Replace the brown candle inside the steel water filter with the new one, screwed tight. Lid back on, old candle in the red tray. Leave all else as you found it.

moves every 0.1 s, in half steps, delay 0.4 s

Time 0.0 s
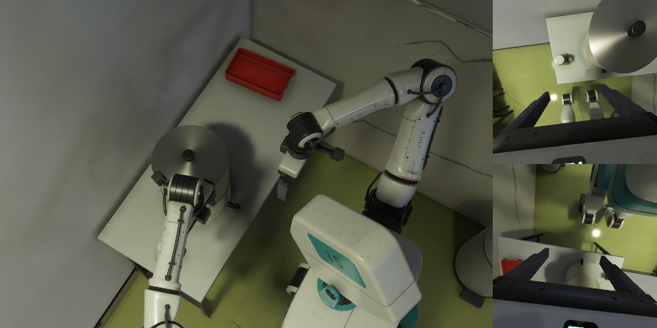C568 R526842380500600500451500413128e596772408 L464844346500600500549500587128e455789273

hold
R500496500 L500496500
R500484500e500484500 L500484500e500484500
R500470500e500468500 L500470500e500468500
R500458500e500458500 L500458500e500458500
R500450500e500456498 L500450500e502456500
R500450500e500456498 L500448500e502456500
R500456500e500458500 L500456500e500458500
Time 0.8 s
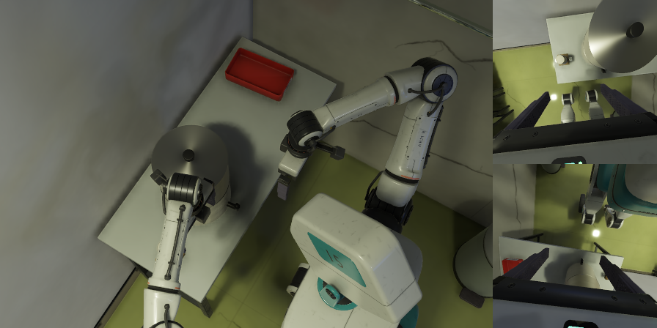C568 R526838380500600500451500413128e596769408 L464840346500600500549500587128e455786273

R500458500e500458500 L500460500e500458500
R500460500e500460500 L500462500e500460500
R500462500e500460500 L500460500e500460500
R500462500e500460500 L500462500e500460500
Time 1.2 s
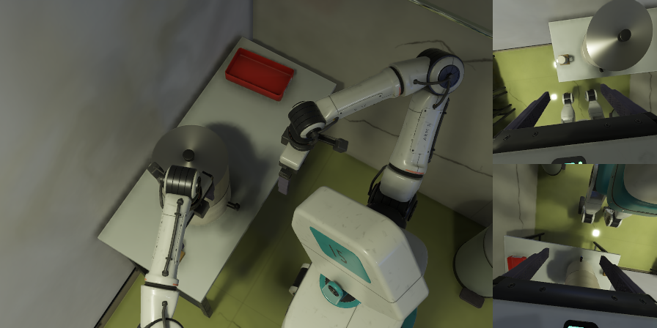C568 R526828380500600500451500413128e596759408 L464829346500600500549500587128e455776273

R500462500e500460500 L500460500e500460500
R500464500e500462502 L500464500e500462500
R500472500e500464504 L500472500e496466500
R500486500e500476502 L500488500e496480500
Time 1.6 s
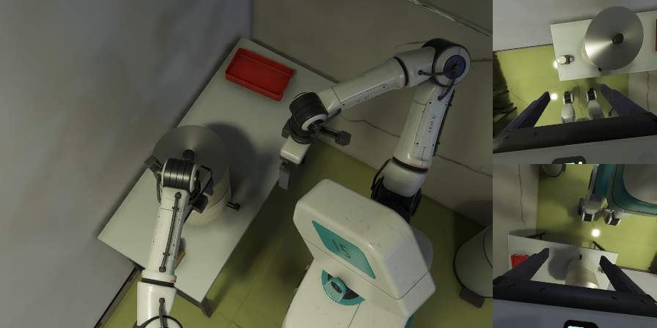C568 R526819380500600500451500413128e596750408 L464821346500600500549500587128e455767273

hold
hold
hold
hold
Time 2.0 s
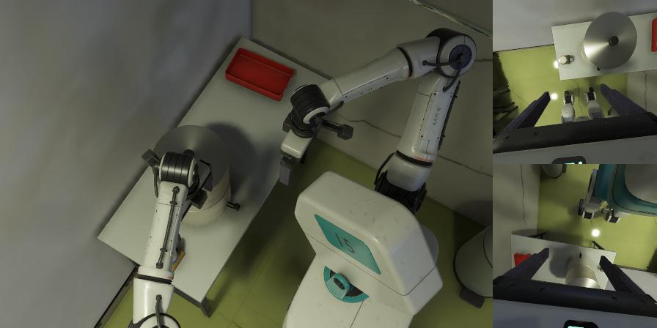C568 R526813380500600500451500413128e596743408 L464815346500600500549500587128e455760273

L496500496504506498500
L491504489513516495500
L484510478523530493500
L477516471531540492500
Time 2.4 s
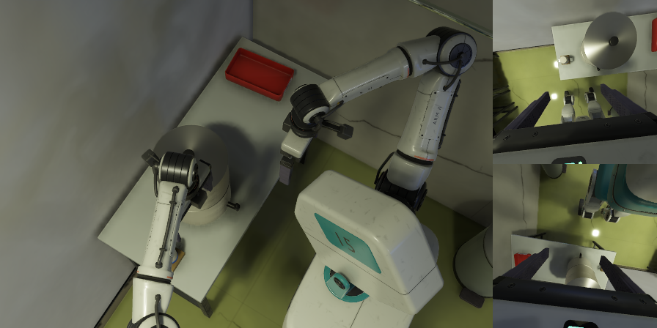C568 R526813380500600500451500413128e596743408 L464815346500600500549500587128e455760273

L474518467537546492500
L472518462543550493500
L472518462545550497500
L470518462546548501500e500568383
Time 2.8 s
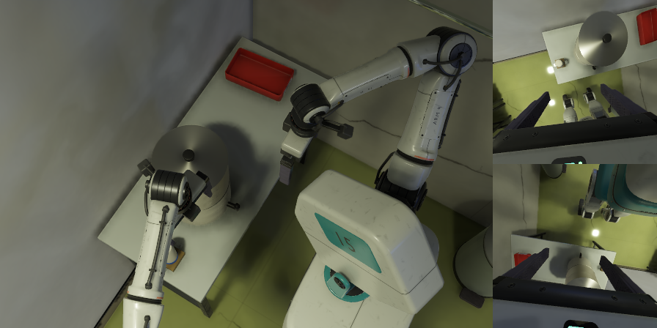C568 R526813380500600500451500413128e596743408 L460818341508598519569481570128e448767259

L470516462548548506500
L470516460549546510500
L470516460551542512500
L470514460553540514500
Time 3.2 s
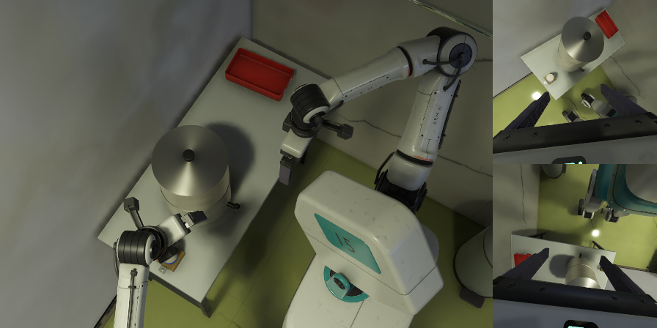C568 R526813380500600500451500413128e596743408 L454821334519588543586464536128e445782233

L470512460554536518500
L468512460556532523500
L470512460554528522500
L474512465550524522500
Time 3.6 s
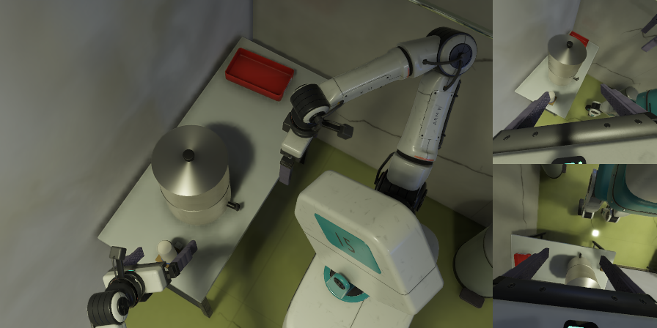C568 R526813380500600500451500413128e596743408 L448824325530569566594466492128e451797212

L481508474536516516500
L488504484523510511500
L495502493511504507500
hold
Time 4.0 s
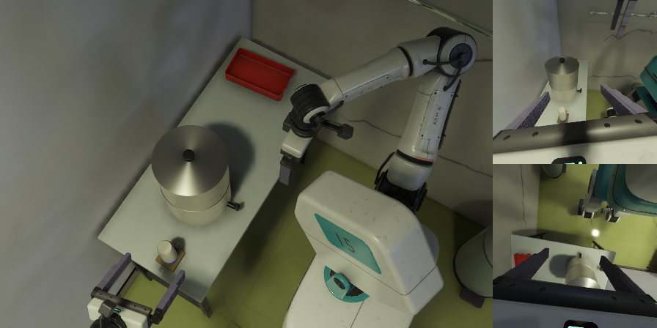C568 R526813380500600500451500413128e596743408 L442827317537544582592491463128e459805200

hold
L500500500
hold
hold
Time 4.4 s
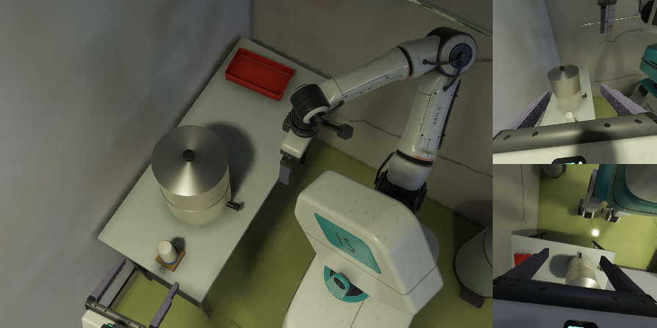C568 R526813380500600500451500413128e596743408 L440828314538537585591500459128e461807199

R496500500500498504500
R490500499499498506500
R486498500499498510500e505514511
R482496500498496514500e508522517
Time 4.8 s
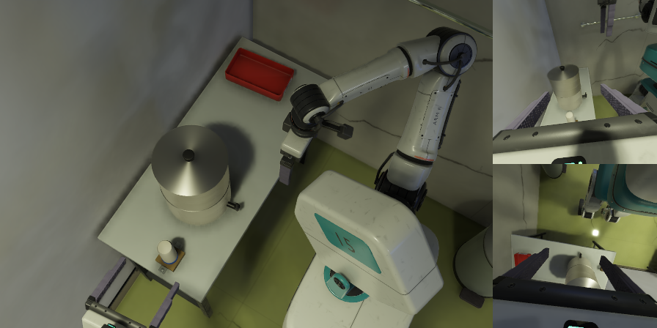C568 R526813380500600500451500413128e596743408 L440828314538537585591500459128e461807199

R476494499496494516500e510524517
R472492499496494520500e512528518
R468488498497494524500e516534520
R464484498497492528500e518538522
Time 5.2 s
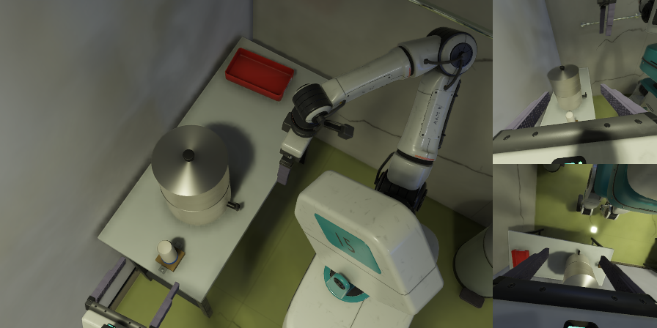C568 R523813380493600499453496412128e597746410 L440828314538537585591500459128e461807199

R460480501496492530500e518544522
R456474501496494534500e520548522
R455466503496494538500e523556523
R455456505495494542500e526562521
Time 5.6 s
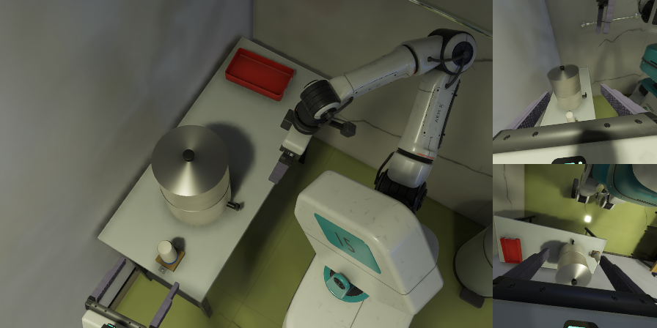C568 R516810379476597496460486410128e600753414 L440828314538537585591500459128e461807199

R457446509497496546500e528566517
R460438513496498548500e528572515
R465428520498500550500e529576511
R472420529498502552500e529582507
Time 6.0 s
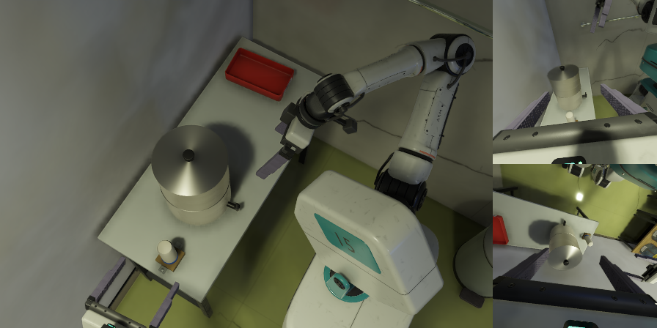C568 R506803380450586491470473409128e605764419 L440828314538537585591500459128e461807199

R482414536496508554500
R494418552486516551500
R502438565463524538500
R504472565439526519500e509580493
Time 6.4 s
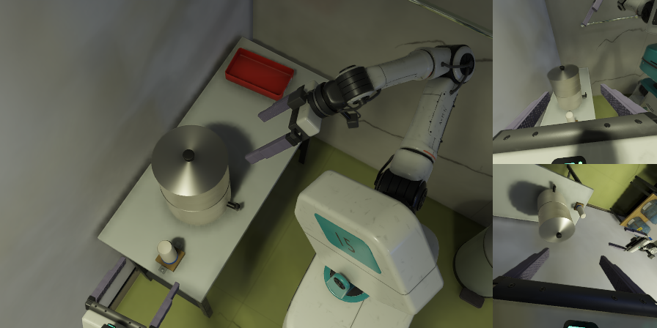C568 R499787384422561489483462409128e611781422 L440828314538537585591500459128e461807199

R500504552427520504500e496564496
R493518539424514495500e486556500
R487524527424512493500e480552502
R480526516427508491500e469550504
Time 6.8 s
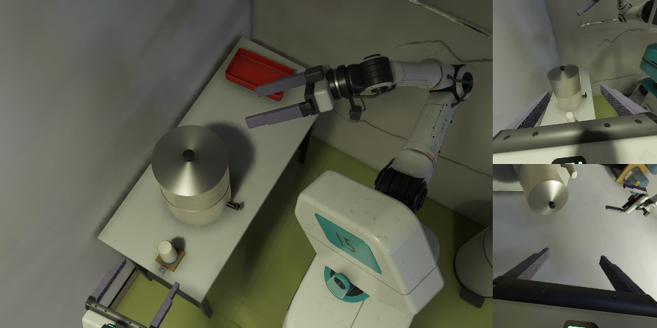C568 R499774398406534491482430431128e616800420 L440828314538537585591500459128e461807199

R475526507427504489500e461548505
R470526496427500487500e455546505
R464526484427496483500e447540506
R457524471430492480500e437534509
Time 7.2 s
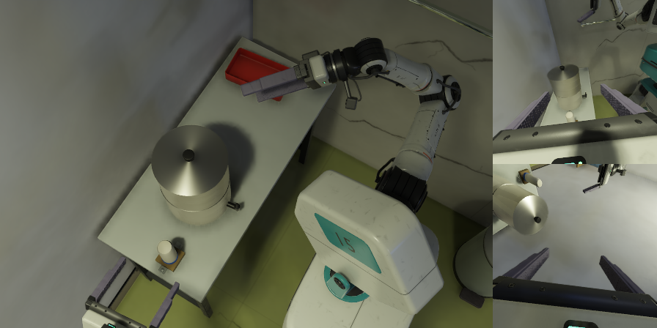C568 R495780404407530478473405482128e611812421 L440828314538537585591500459128e461807199

R455522458434488476500e435530508
R452522448439486475500e431522506
R451518438443484471500e427516506
R452516428449482468500e423504507
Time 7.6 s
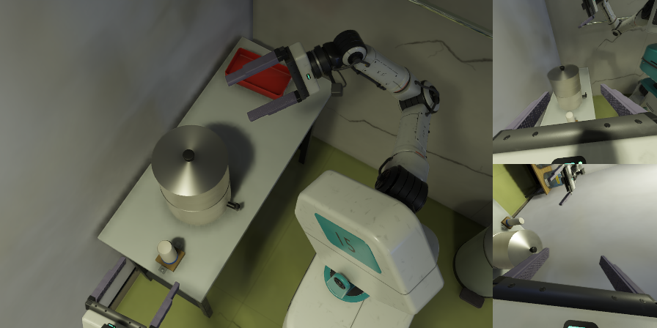C568 R488784400411526462462411526128e600821422 L440828314538537585591500459128e461807199

R453516420456482463500
R456516414460482461500
R460514411467482458500e423484501
R466516409473482457500e427472502
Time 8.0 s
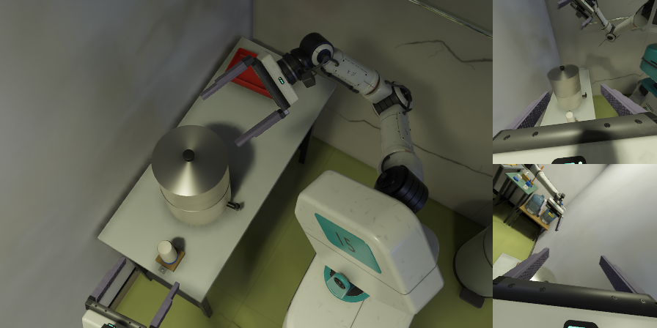C568 R477788387423524441440440553128e584824424 L440828314538537585591500459128e461807199

R472518410479484455500e430468498
R476522413485486454500e432460496
R480524415491488455500e436456495
R485526422497492455500e439456491
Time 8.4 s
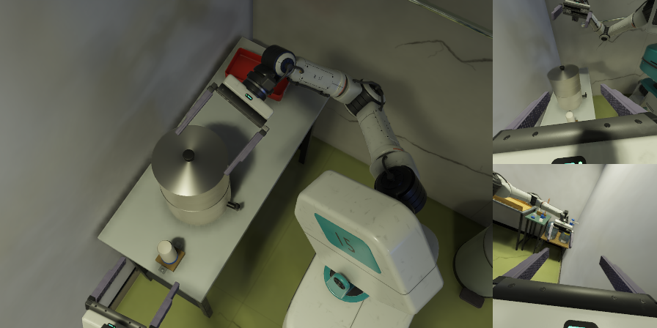C568 R468792368441528424419478554128e566820424 L440828314538537585591500459128e461807199

R488528430501496456500e445450489
R491532439505498456500e451448488
R494536447509500459500e452448484
R495540457514502463500e458450483
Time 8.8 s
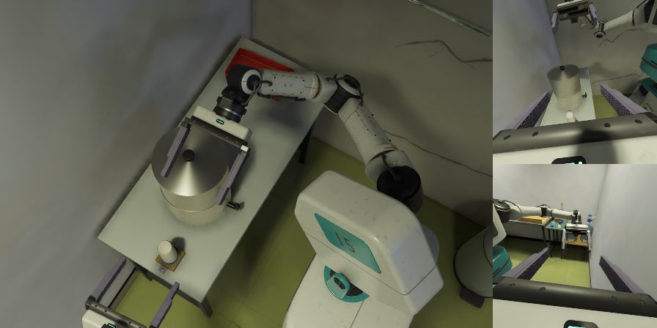C568 R464797349461539417413512547128e551811422 L440828314538537585591500459128e461807199

R496544469520500470500e462450481
R496550483525498475500e462450479
R498554498531496479500e465450476
R499552510534496484500e469452476 Le498498500
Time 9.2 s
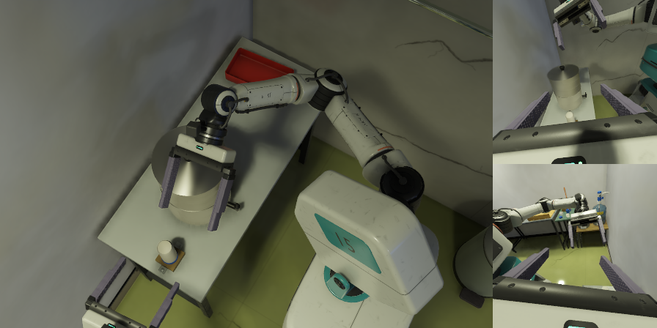C568 R462805337476555420420536548128e540800419 L440828314538537585591500459128e461807199

R498546518534494488500e471456474
R499540524533492490500e475458475
R501536528531494490500e479462475
R500530530529494491500e482468478
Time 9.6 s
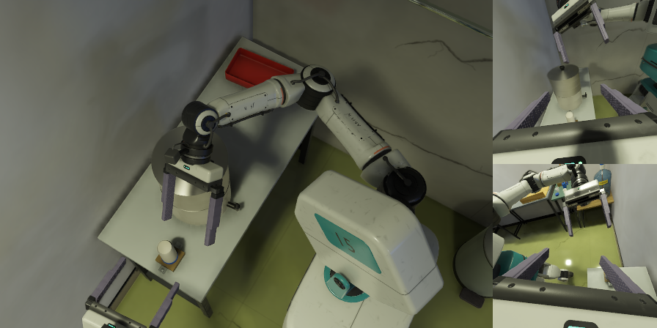C568 R462816336489574434425538555128e532789414 L440828314538537584591500459128e461807199

R501522528525494495500e484474480
R501514524521496494500e492478485
R500512520517498496500e493480487
R498508516512500497500
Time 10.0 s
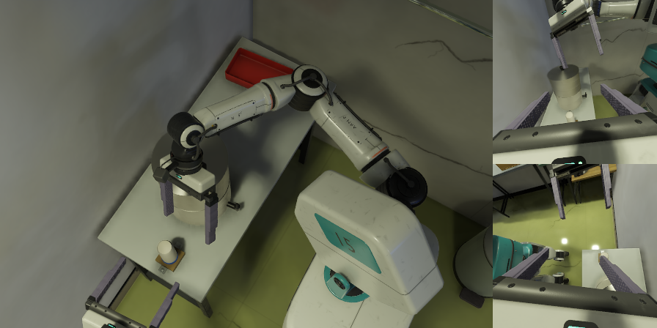C568 R462824341498588452425530559128e527781409 L440828314538537585591500459128e461806198

R501504510
R502502504502500498500
hold
hold
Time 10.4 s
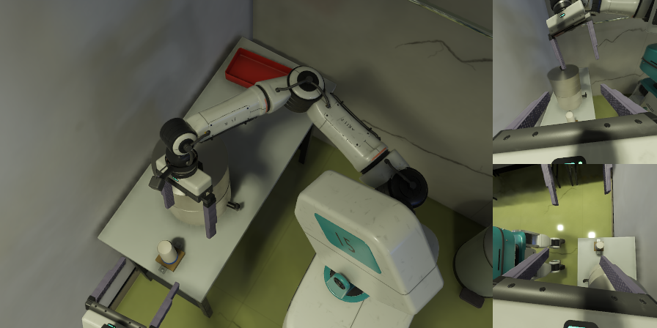C568 R461827346501593464424525561128e526777406 L440828314538537585591500459128e461806198

hold
B503500495
B512500481
B523499464
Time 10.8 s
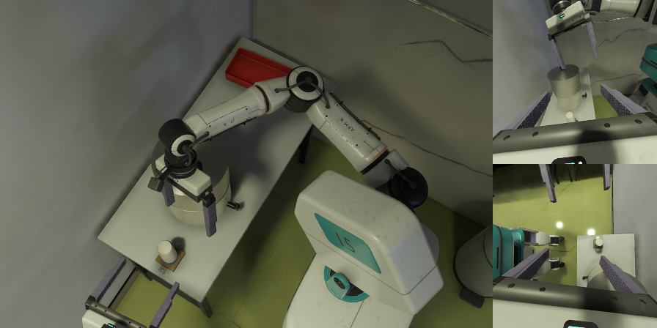C568 R462827347502594465425525561128e525777405 L440828314538537585591500459128e461806198

R497502508500500500500 L497502506 B532498449
L499502508 B537498440
B539498437
B537498440
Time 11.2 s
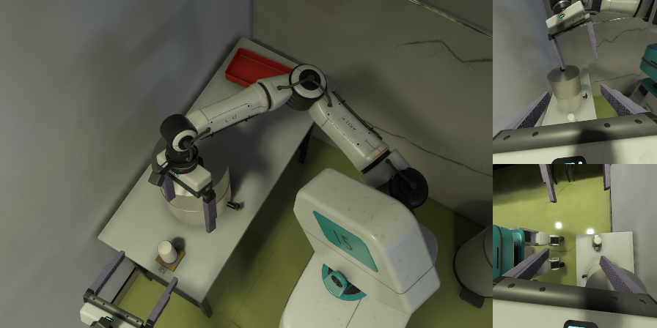C568 R461827354500594465428524565128e527777410 L437827323543537582589501454128e451806206

B531499450
L500498498 B521499465
B510499483
R501498494 L501498494
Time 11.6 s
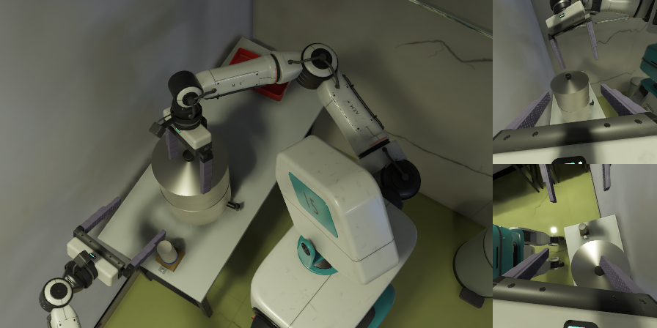C568 R460827382494594466441524577128e536777423 L431828356558537573578500438128e423806238

L499498494
hold
hold
hold
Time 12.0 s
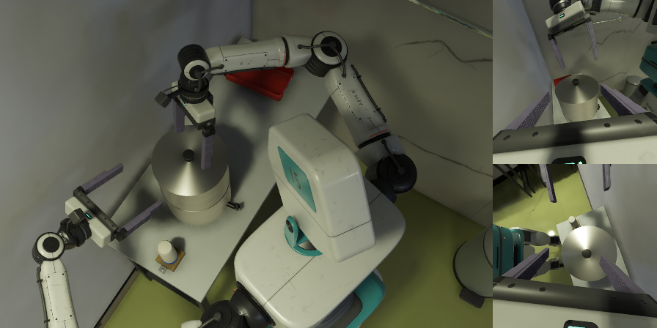C568 R461827391491594466447524581128e540777428 L431828367562537569574500433128e415806251

hold
hold
hold
hold
